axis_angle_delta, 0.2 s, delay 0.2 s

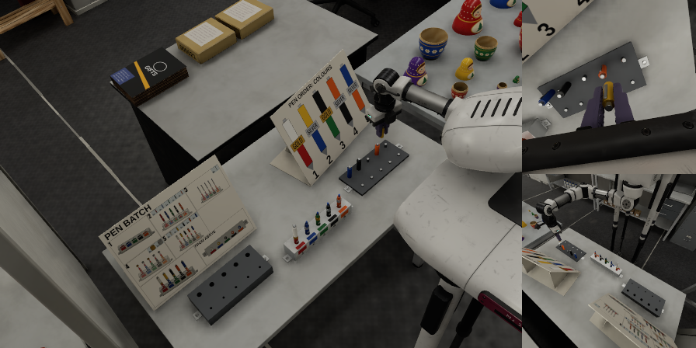R 659 -334 125, 0 -1 -100, -23 -97 1, 14. Base. Camera -41 640 1362, 54 -35 -77, -66 -74 -13

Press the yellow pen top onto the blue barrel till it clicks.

position: -1.4 9.8 2.0; rotation: 0.66 0.75 0.10 0.3; gripper: 0.0
